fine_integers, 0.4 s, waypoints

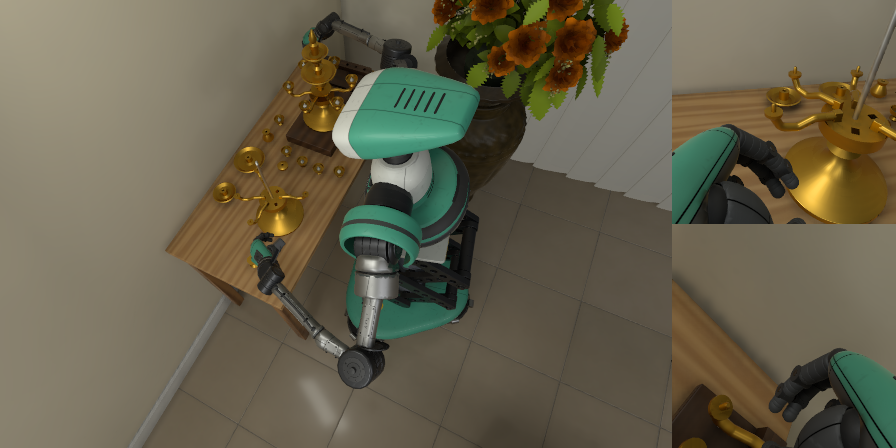R 541 -699 808, -4 -21 -98, 99 -17 -1, 23, tips 15 28 124, 24 66 126, 7 66 126, -10 40 66, -21 40 59. L 412 164 836, -12 -67 -73, -97 22 -4, 24, tips 14 -27 124, 24 -66 125, 7 -66 125, -10 -40 66, -22 -40 60. Base. Camera -24 602 2022, 20 -41 -89, -96 -27 -9
54084,-69926,80782,22860,19348,-2616,2323,1490,2796,12450,2397,6605,12595,666,6632,12568,-972,4041,6596,-2108,3953,5945,41211,16413,83584,15471,-19726,6549,2370,1442,-2729,12419,2369,-6579,12544,652,-6620,12515,-967,-3985,6585,-2179,-3956,5951,0,0,0

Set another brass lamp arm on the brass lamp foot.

53780,-70234,76055,22987,19229,-2710,2334,1482,2798,12453,2398,6601,12596,667,6629,12570,-977,4054,6539,-2087,3955,5959,41206,16411,83587,15492,-19728,6562,2410,1446,-2721,12421,2410,-6665,12524,654,-6623,12511,-970,-3977,6581,-2166,-3957,5961,4,0,1
